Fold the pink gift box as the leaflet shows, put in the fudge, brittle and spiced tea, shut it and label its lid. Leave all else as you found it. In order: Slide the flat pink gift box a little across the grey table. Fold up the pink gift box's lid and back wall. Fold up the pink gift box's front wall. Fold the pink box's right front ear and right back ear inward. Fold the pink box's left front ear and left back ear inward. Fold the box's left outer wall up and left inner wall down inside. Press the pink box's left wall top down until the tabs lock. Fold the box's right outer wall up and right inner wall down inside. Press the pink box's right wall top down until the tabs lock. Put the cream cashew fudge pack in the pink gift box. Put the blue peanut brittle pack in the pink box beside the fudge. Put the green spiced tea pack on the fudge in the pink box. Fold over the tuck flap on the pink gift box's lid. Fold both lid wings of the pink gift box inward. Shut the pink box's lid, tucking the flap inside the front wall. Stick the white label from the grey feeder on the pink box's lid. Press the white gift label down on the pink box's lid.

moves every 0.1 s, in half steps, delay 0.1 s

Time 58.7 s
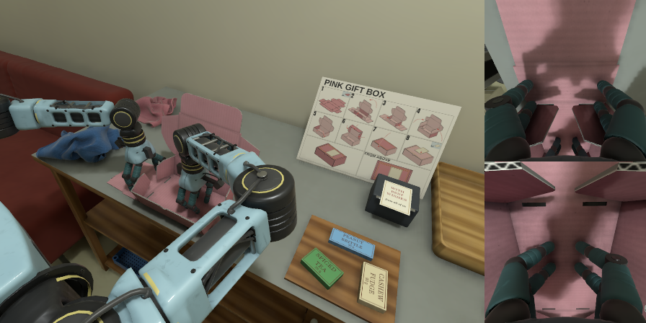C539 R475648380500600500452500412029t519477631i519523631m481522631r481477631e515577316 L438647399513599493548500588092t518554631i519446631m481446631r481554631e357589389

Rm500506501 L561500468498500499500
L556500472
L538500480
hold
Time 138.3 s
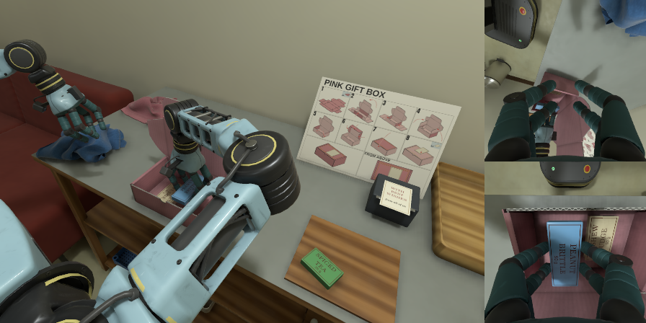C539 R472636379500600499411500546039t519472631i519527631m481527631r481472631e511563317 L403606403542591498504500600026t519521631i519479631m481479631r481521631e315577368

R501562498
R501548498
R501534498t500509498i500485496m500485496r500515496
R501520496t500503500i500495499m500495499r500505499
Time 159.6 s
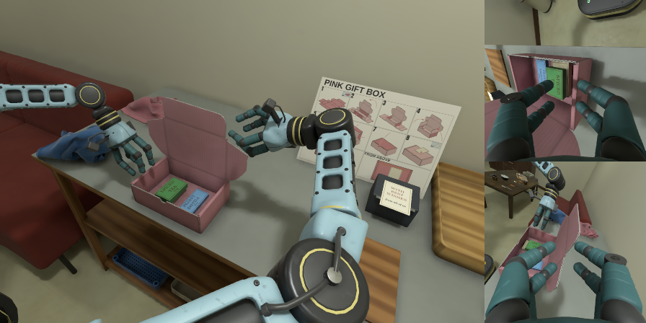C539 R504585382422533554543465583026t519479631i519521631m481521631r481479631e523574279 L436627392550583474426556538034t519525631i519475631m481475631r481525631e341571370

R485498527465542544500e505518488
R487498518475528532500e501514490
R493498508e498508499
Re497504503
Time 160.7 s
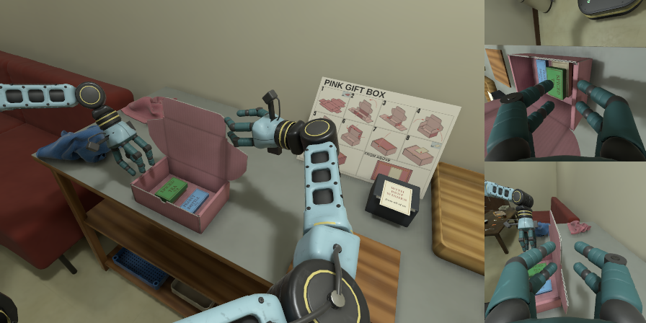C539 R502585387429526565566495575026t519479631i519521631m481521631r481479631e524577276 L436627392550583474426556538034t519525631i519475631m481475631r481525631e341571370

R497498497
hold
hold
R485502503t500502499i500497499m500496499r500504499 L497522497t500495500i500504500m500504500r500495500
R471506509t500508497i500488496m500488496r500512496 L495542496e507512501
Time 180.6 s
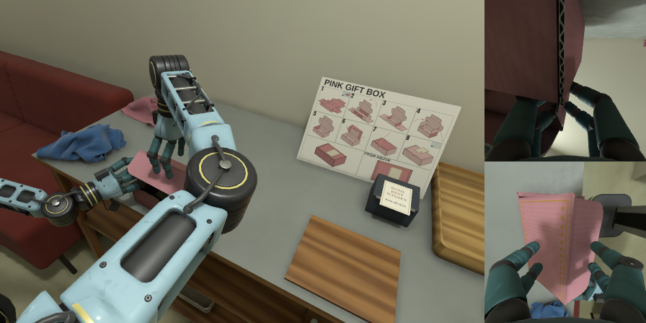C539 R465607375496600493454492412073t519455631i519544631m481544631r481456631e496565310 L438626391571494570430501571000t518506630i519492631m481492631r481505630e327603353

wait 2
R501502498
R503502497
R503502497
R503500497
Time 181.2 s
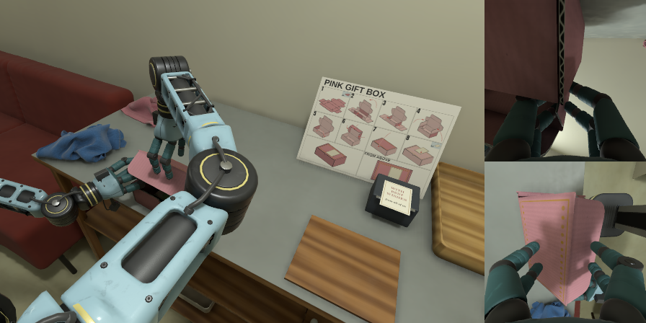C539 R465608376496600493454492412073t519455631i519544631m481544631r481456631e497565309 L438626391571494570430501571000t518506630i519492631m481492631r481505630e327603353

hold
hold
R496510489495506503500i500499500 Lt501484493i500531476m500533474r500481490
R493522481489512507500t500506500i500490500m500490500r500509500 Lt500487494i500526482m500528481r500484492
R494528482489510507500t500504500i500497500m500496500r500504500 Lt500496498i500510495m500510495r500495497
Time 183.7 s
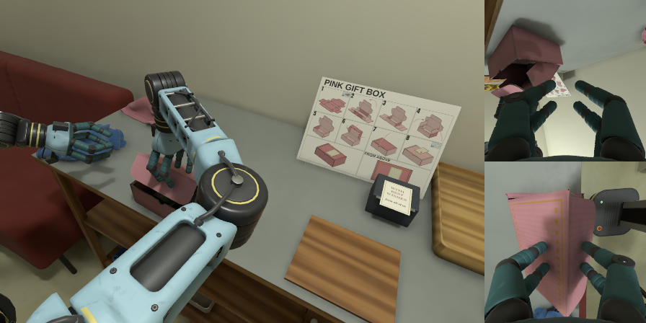C539 R464614373499600498449498414049t519466631i519531631m481531631r481467631e501569307 L412611397580546539467479592027t518521631i519479631m481479631r481521631e301568344

R500510494520500488500 L495470509489532546500
R498512493525500487500t500501500i500500499m500500499 L497464510487540555500
R498514493526500485500t500502500i500501500m500501500r500501500 L495460512486544562500e559482569
R498516493527500484500t500503500i500496500m500496500r500505500e512500492 L482472518475536563500e574478574
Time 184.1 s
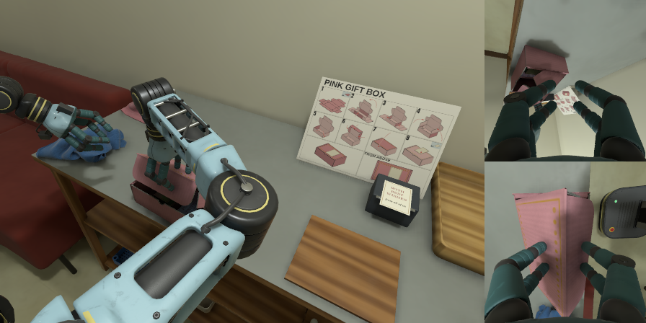C539 R464616372507599513449515415049t519467631i519531630m481531631r481466631e505570304 L411606399567572519495479598027t518521631i519479631m481479631r481521631e307566352

R500516494527500484500t500505500i500491499m500490499r500510499e517500486 L467494527462524562500e585478573
R500516494529500485500 L466506521464512548500
R500514494529500485500m500493499
R498512493526500485500
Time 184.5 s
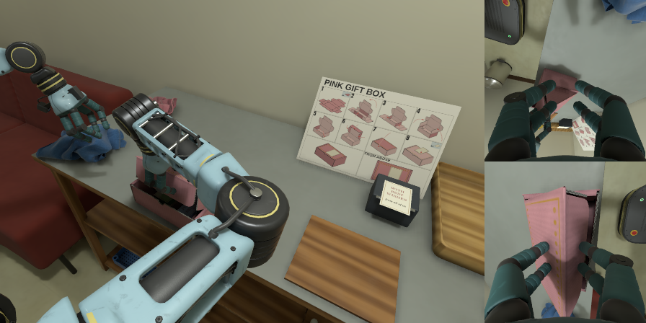C539 R464619372518594530452535420039t519470631i519526630m481526630r481471631e508570301 L405606403544590496510499599027t518521631i519479631m481479631r481521631e318563361

R498514493526500485500i500497500m500497500
R498518490527500484500t500502500i500498500
R496524489527500484500
R496526489523500485500i500498500m500498500 L501500498499500502500
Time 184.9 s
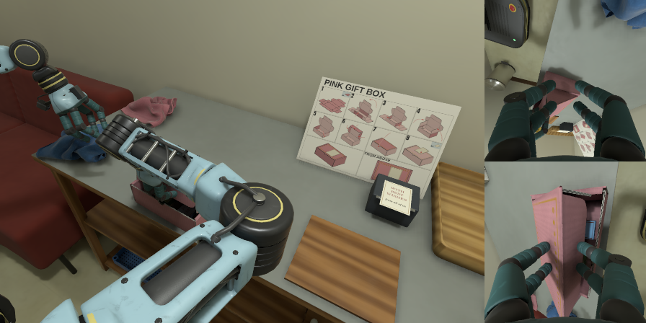C539 R463622371527585545456552427037t519471631i519524630m481524630r481472631e509572300 L405606403542590496510500600027t518521631i519479631m481479631r481521631e319563361

R496528489516500490500m500498499 L501500498
R498524490511500493500t500500499
R498520490
R498514493
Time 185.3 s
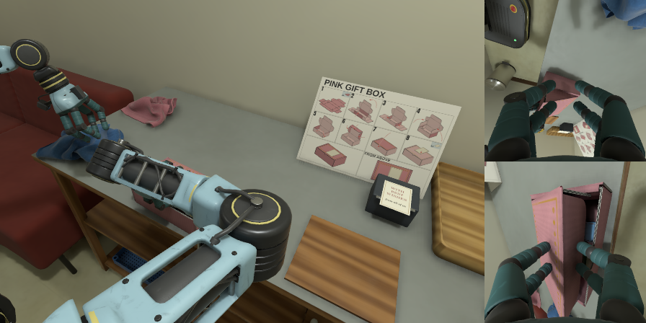C539 R462626370531580552459560432037t519471630i519524630m481524630r481472631e509574299 L405606403542591495510500599027t518521631i519479631m481479631r481521631e319563362

Rt500501500
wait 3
Rm500498500
hold
L503498497
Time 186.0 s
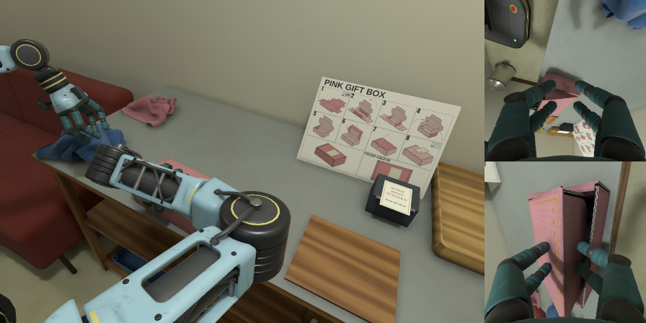C539 R462627369531580552459561432038t519471630i519525630m481525630r481471631e509575299 L405606403542591495510500599027t518521631i519479631m481479631r481521631e319563361

hold
Ri500497499
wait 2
R501502496488500508500t500501500i500498499r500503499
R499502492475500513500t500501500i500499500m500499500r500501500
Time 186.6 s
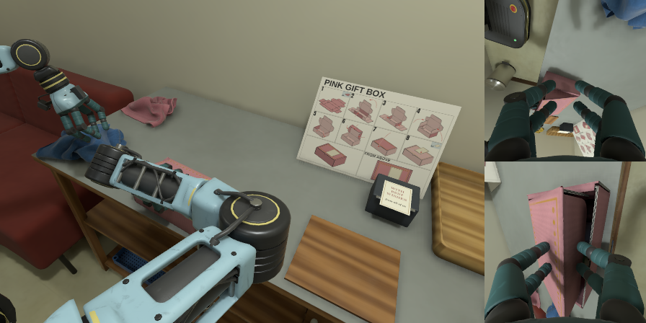C539 R462627369530581550458559431038t519471630i519525630m481525630r481471631e509575299 L405606403542591495510500599027t518521631i519479631m481479631r481521631e319563362

R496504489467500520500t500498500i500502500m500502500r500499500
R496504486465500520500t500497500i500504500m500504500r500497500
R496506489465500520500t500496500i500504500m500504500r500497500
R496508489465500520500t500498500
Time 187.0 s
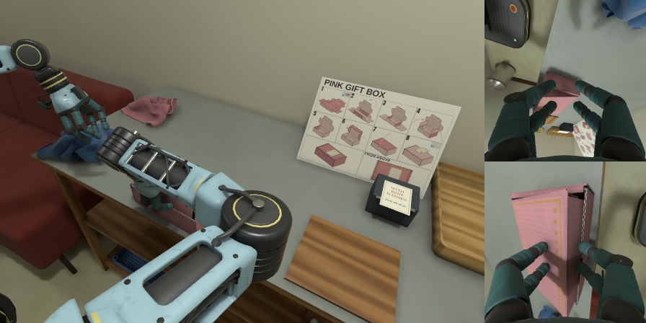C539 R461628367519593532452537420045t519466631i519528630m481528630r481466631e508575300 L405606403542591495510500599027t518521631i519479631m481479631r481521631e319563362

R497512492466500521500
R497518492467500520500
R500522494473500516500
R500524494481500513500r500503500
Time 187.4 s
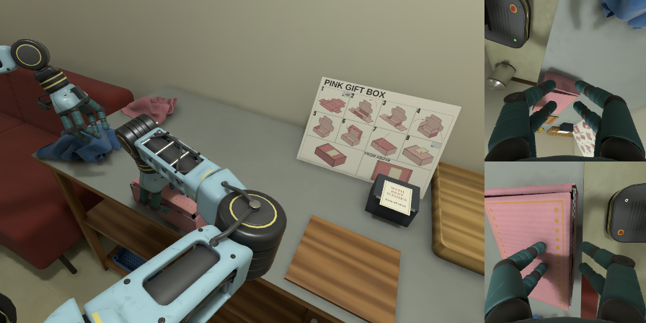C539 R460631366508599512449515415048t519465631i519529630m481529630r481463631e506576301 L405606403542591495510500599027t518521631i519479631m481479631r481521631e319563362

R501516496489500507500r500504500
R501508496
Rr500505500
Rt500501500 L501500498
Rr500506500
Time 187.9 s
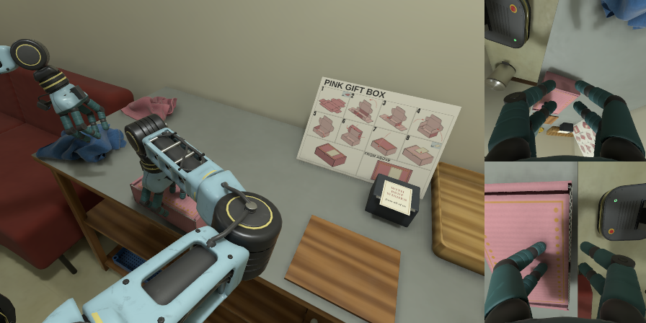C539 R460632365505600508449510415048t519465630i519529630m481529630r481463631e506577301 L405606403542591495510500599027t518521631i519479631m481479631r481521631e319563362

R501502496r500507500
R503490497
R503476497r500508500
R501464498t500502500i500503500m500503500r500504500
R500458497t500501500i500504501m500504500r500499500
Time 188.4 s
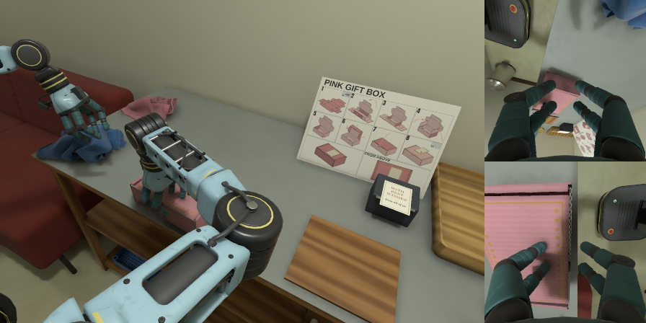C539 R460630365505600508449509415047t519466630i519529630m481529630r481469631e506576302 L405606403542591495510500599027t518521631i519479631m481479631r481521631e319563362

R502446501508500497500i500504501r500497500
R506432505516500490500m500503501r500496500e508460499
R508424507522502487500
R506426505522500487500i500501500
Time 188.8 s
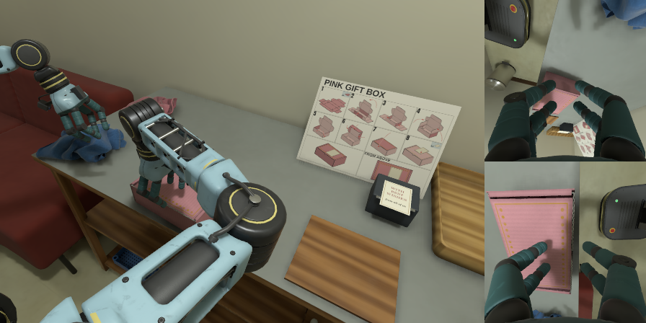C539 R460620366508599514449516415050t519467631i519533631m481533631r481467631e507570302 L405606403542591495510500599027t518521631i519479631m481479631r481521631e319563362

R505448504515500492500
Rt500499501
hold
hold
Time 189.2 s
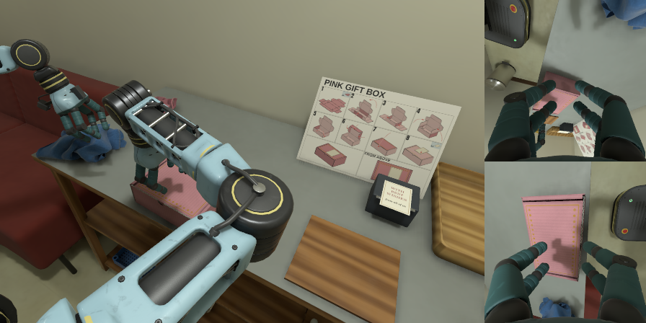C539 R461611367513597522450526417051t519466631i519534631m481534631r481466631e508567301 L405606403542591495510500599027t518521631i519479631m481479631r481521631e319563362

hold
B500499500
B500490496
B499475491
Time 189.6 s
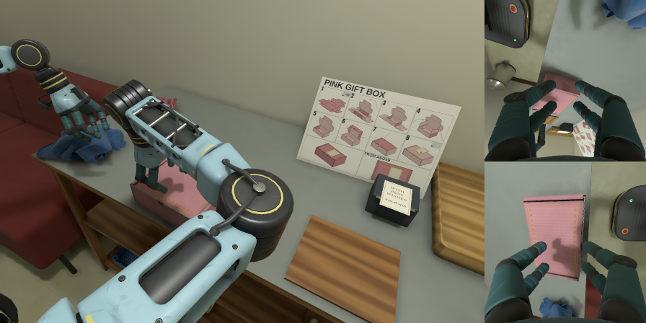C539 R461611367513597522450526417052t519466631i519534631m481534631r481466631e509567300 L405606403542591495510500599027t518521631i519479631m481479631r481521631e321563361

B498461486
B498453483
B498453482
R496498499 B499461485
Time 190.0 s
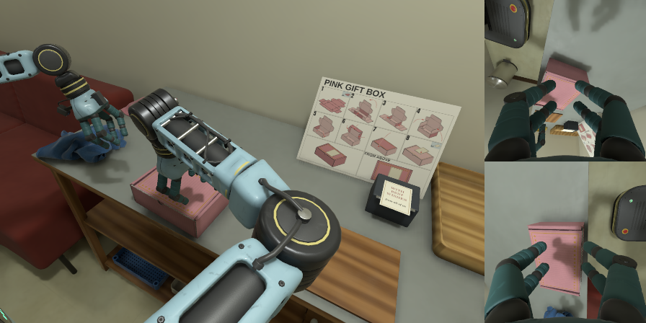C539 R482611355514597522446526420052t519466631i519534631m481534631r481466631e528567285 L428606393541591494515500599027t518521631i519479631m481479631r481521631e342563356

B499476491
hold
hold
hold
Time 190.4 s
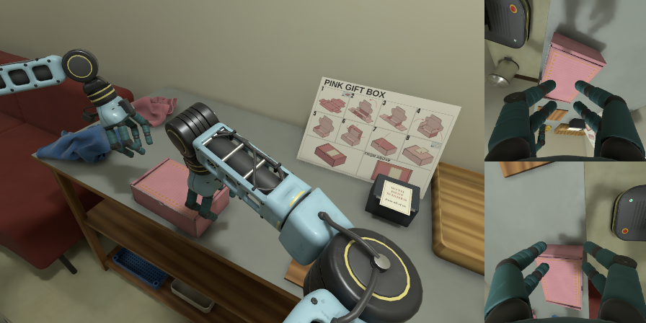C539 R491611349514597521445526421052t519466631i519534631m481534631r481466631e532567281 L438606388541591493517500599027t518521631i519479631m481479631r481521631e349563353

hold
hold
hold
hold
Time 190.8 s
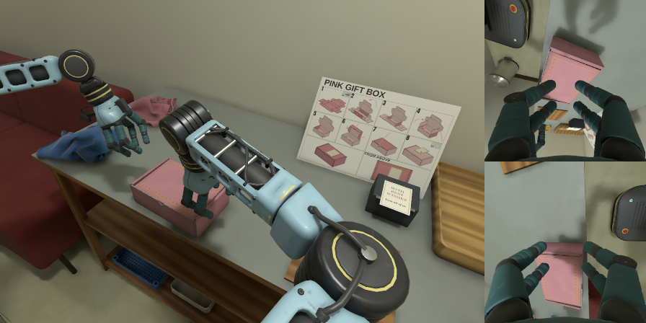C539 R491611350515597521445526421052t519466631i519534631m481534631r481466631e533567280 L438606389541591493517500599027t518521631i519479631m481479631r481521631e349563354

hold
hold
hold
hold
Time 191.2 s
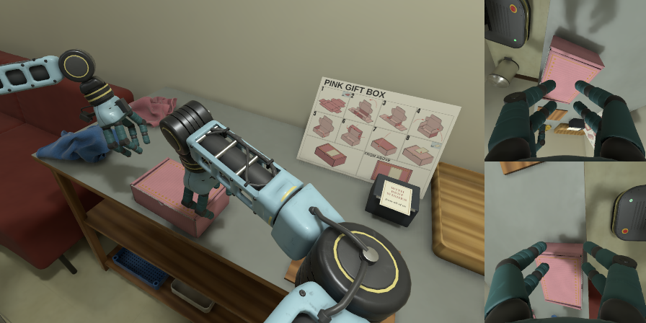C539 R491611350515597521445526421052t519466631i519534631m481534631r481466631e533567281 L437606389542591493517500599027t518521631i519479631m481479631r481521631e349563353

R555498500508498497500t500510500i500491500m500490500r500509500
R608498506515498492500t500512500i500488500m500488500r500512500
R645500509520498488500t500513500i500488500m500488500r500512500
R654500508522498487500t500506500i500493500m500494500r500510500
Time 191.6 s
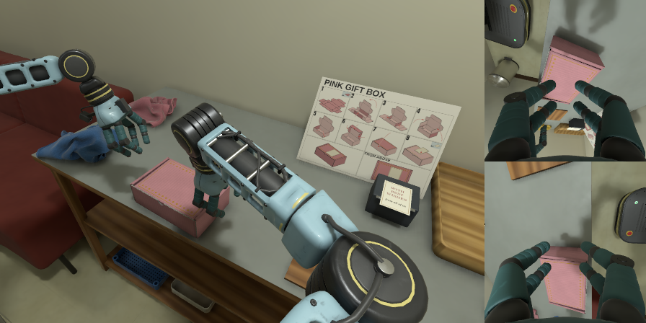C539 R503611351517595527446532422035t519475632i519526631m481526631r481474631e539567272 L437606389542591492517500599027t518521631i519479631m481479631r481521631e349563353

R652500507521496484500t500505500i500495500m500494500r500505500
R651498508521496484500t500502499i500498499m500497499r500501499
R651498508523496485500t500506498i500493498m500492498r500506498
R653500509523498485500t500501500i500499500m500499500r500501500
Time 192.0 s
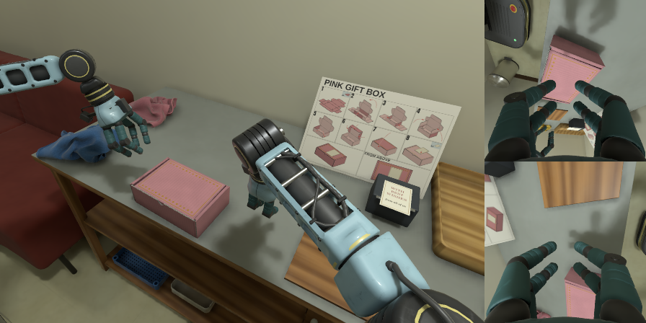C539 R531611353524589539451546426023t519481631i519520631m481520631r481480631e547569259 L437606389542591493517500599027t518521631i519479631m481479631r481521631e349563353

R654500508523498485500t500504499i500495499m500495499r500505499e520504446
R653500509523498485500t500506498i500492497m500491497r500509497e515500455
R653498509523496485500t500499501i500501501m500501501r500499501e511506459
R653498509523496485500e507510474
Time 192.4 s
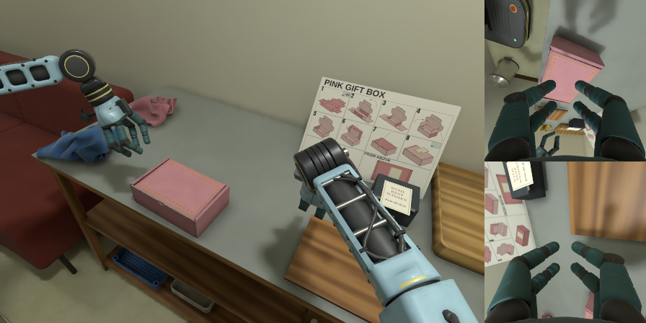C539 R559611355531580551457560432011t519487629i519514629m481513629r481487629e550569250 L437606389542591493517500599027t518521631i519479631m481479631r481521631e349564353

R653498509523496485500
R653498509523498485500t500498500i500502501
R651500508523498485500m500501500
R643504509524498484500
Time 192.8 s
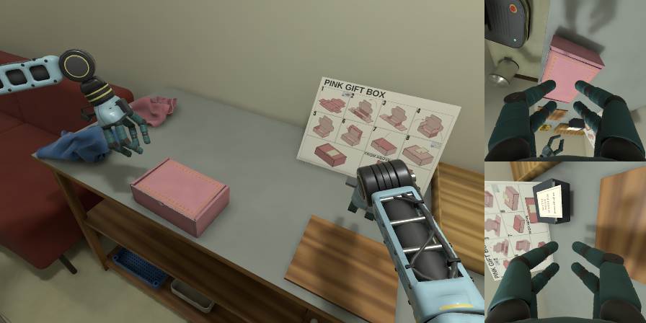C539 R587611357535570562464571440019t519482631i519518631m481518631r481482631e550572248 L437606389542591493517500599027t518521631i519479631m481479631r481521631e349563353

R605534506533500480500
R560568504539502476500
R523596501543502474500
R502600501545500475500
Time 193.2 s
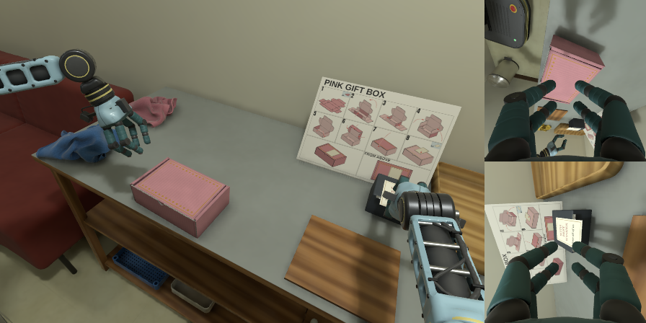C539 R606618358543552574474585455020t519482631i519518631m481518631r481482631e549580249 L437606389541591493517500599027t518521631i519479631m481479631r481521631e349563353

R493574499533498483500
R494540498
hold
hold
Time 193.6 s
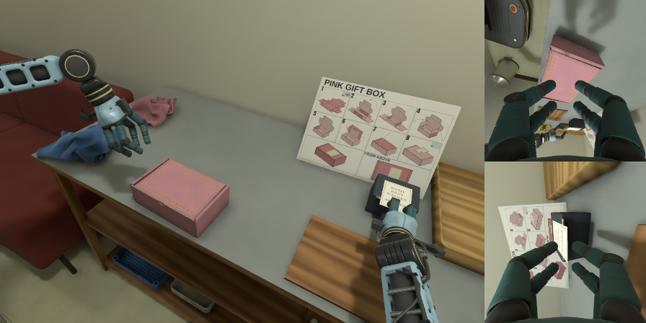C539 R606630359547535581483594470020t519482631i519518631m481518631r481482631e545591248 L438606389541591493517500599027t518521631i519479631m481479631r481521631e349563353

R496500499500500500500
hold
hold
R507506514500498500500i500499500m500499500r500501500
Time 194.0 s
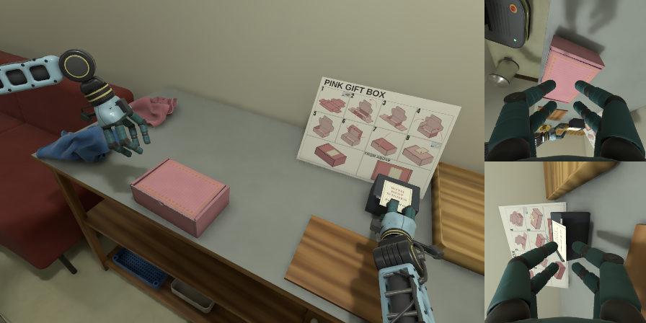C539 R605630359547534581483594470020t519482631i519518631m481518631r481482631e545592248 L437606389541591493517500599027t518521631i519479631m481479631r481521631e349563353

R516514527t500504499i500494498m500493498r500506498
R521514534500496500500t500501500i500499500m500499500r500501500
R522514529t500504499i500494498m500494498r500506498
R521514521500500500500t500499501i500501501m500501501r500499501
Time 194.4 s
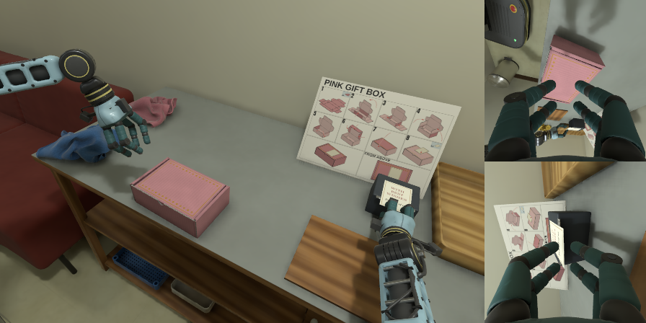C539 R608633364545535583483594470015t519484631i519515630m481515630r481485630e543587260 L437606389541591493517500599027t518521631i519479631m481479631r481521631e349563353

R516498519t500500501m500502501
R507488514500502497500m500503501
R502488507
hold
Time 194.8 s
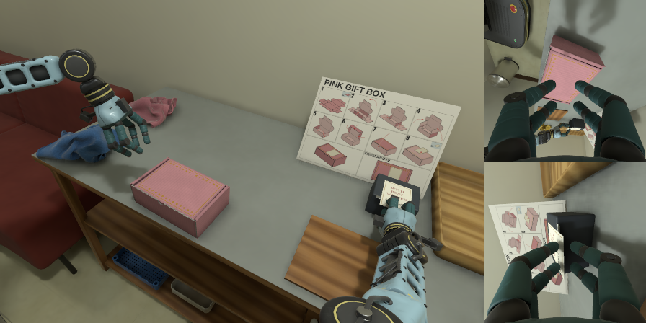C539 R611634367545534582483594470015t519484632i519515631m481516631r481484631e537586270 L437606389541591493517500599027t518521631i519479631m481479631r481521631e349563353

R498498496500500500500t500506500i500495500m500495500r500505500
hold
R495498496t500506500i500495500m500495500r500505500
Rt500506500i500495500m500495500r500505500
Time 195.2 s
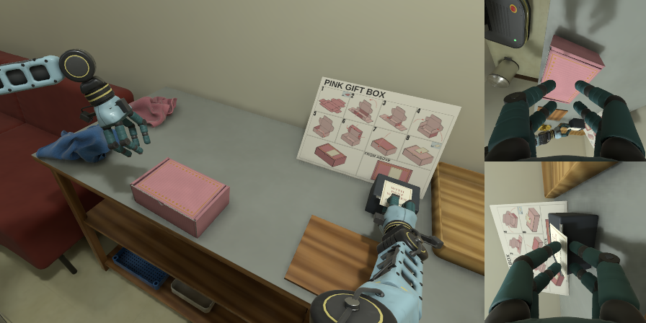C539 R612634368545534582483594470007t519489632i519512631m481512631r481488631e536586271 L437606389541591493517500599027t518521631i519479631m481479631r481521631e349563353

Rt500506500i500495500m500495500r500505500
Rt500501499i500495500m500495500r500505500
Rt500503498i500499499m500499499r500502499
Rt500508496i500492496m500493496r500508496
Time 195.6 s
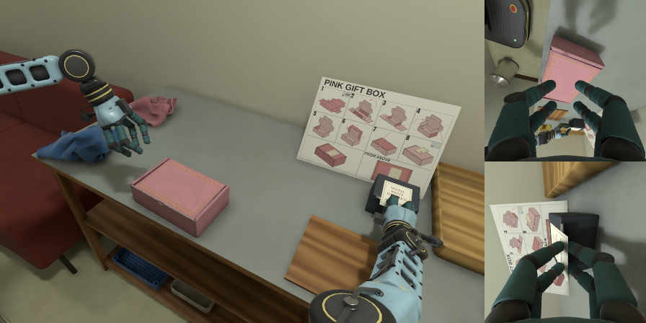C539 R611633368545534582484594470000t519492632i519507631m481508631r481492632e536586271 L437606389542591493517500599027t518521631i519479631m481479631r481521631e349563353

Rt500513495i500486493m500487493r500515492
Rt500515493i500482490m500483491r500519490
hold
Rr500517491
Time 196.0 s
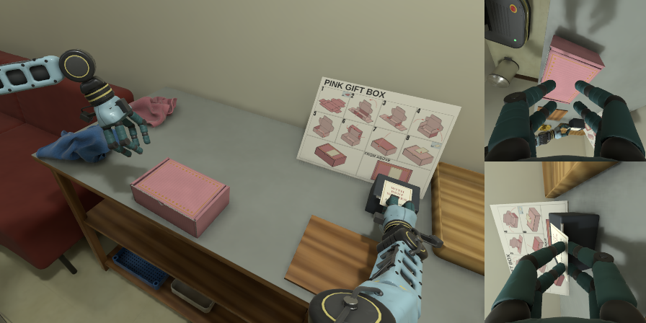C539 R611633368545534582484594470000t519494631i519506630m481506630r481494630e536586272 L437606389542591493517500599027t518521631i519479631m481479631r481521631e349563353

R495500493t500513494
R495490490
R492476488
R487456481
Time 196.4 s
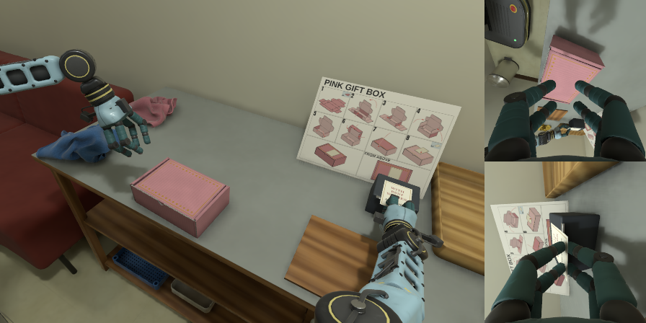C539 R611632368545534582483594470000t519494631i519506630m481506630r481494630e539584268 L438606389541591492517501599027t518521631i519479631m481479631r481521631e349563353

R484436476504500498500
R485416477510500495500
R490414484514498493500
R495438490
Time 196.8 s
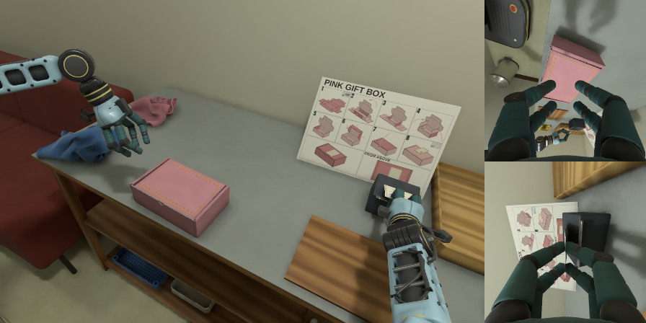C539 R609619364546530583485595474000t519495631i519506630m481505630r481494630e546584254 L437606388542591493517500599027t518521631i519479631m481479631r481521631e349563353

hold
R497490497
hold
hold
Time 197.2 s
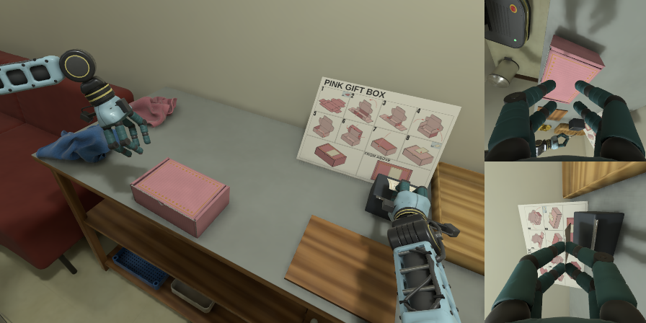C539 R609616364546528584486596476000t519495631i519506630m481505630r481494630e547583252 L437606389541591493517500599027t518521631i519479631m481479631r481521631e349563353

hold
hold
R497498497
R494498498
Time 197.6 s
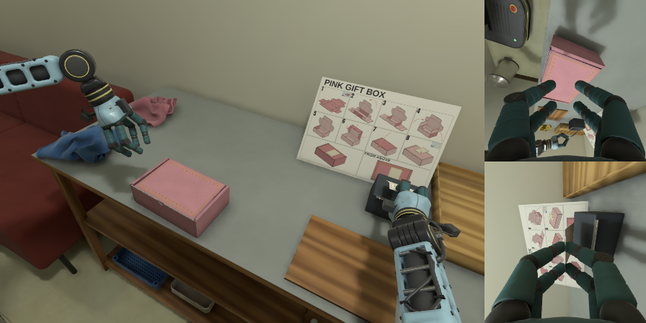C539 R609616364546528584486596476000t519495631i519506630m481505630r481494630e547583252 L437606389541591493517500599027t518521631i519479631m481479631r481521631e349563353

hold
hold
hold
R443502502 L522506511514512512500t500490501i500505500m500506500r500490500
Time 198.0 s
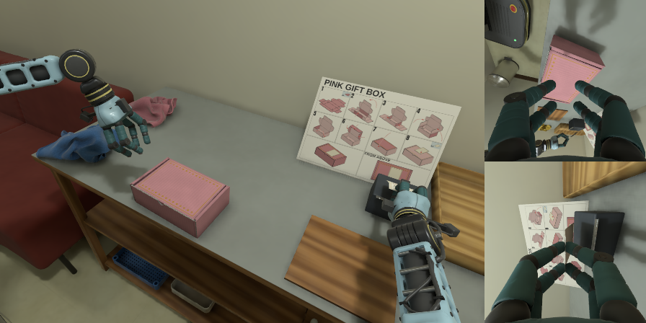C539 R609615364546528584486596476000t519495631i519506630m481505630r481494630e547583252 L437606389541591493517500599027t518521631i519479631m481479631r481521631e349563353

R394498501 L546512523529524525500
R365490498501502498500 L565516532538530533500t500495500i500505500m500506500r500495500
R362486498e479564463 L566516533541532535500t500497500i500505500m500506500r500496500
R358488500501502498500 L566518533542532534500i500505500
